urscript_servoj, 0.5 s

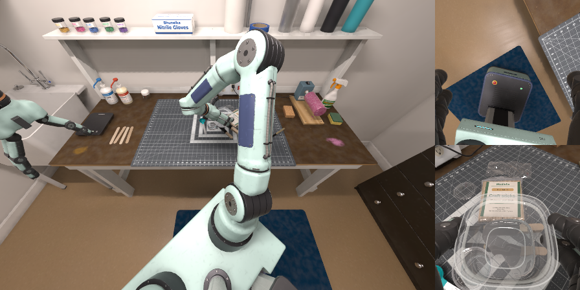R joints 23 21 14 120 -112 86 -150, 476 -558 925, -2 -76 -65, -99 10 -8, 105, tips 0 -67 176, 15 63 178, -15 58 178. L joints -32 29 -14 73 -45 104 97, 590 112 1118, 0 0 -100, 31 -95 0, 152, tips 0 92 177, 15 -91 178, -15 -91 178. Torso joints 424. Camera 24 -54 1506, 43 -43 -79, -71 -70 0
servoj([0.4093, 0.3734, 0.2403, 2.1016, -1.9532, 1.5003, -2.6103]) # right
rq_move(80) # right
set_thumb([0.000, -0.067, 0.176]) # right
set_index([0.015, 0.063, 0.178]) # right
set_middle([-0.015, 0.058, 0.178]) # right
servoj([-0.5598, 0.5006, -0.2419, 1.2810, -0.7775, 1.8071, 1.6852]) # left
rq_move(0) # left
set_thumb([0.000, 0.092, 0.177]) # left
set_index([0.015, -0.091, 0.178]) # left
set_middle([-0.015, -0.091, 0.178]) # left
set_torso([0.424])

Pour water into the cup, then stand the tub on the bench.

servoj([0.5539, 0.2396, 0.1371, 2.2394, -1.9756, 1.3517, -2.5378]) # right
rq_move(104) # right
set_thumb([0.000, -0.043, 0.176]) # right
set_index([0.015, 0.042, 0.177]) # right
set_middle([-0.015, 0.040, 0.177]) # right
servoj([-0.5600, 0.5003, -0.2419, 1.2816, -0.7774, 1.8057, 1.6862]) # left
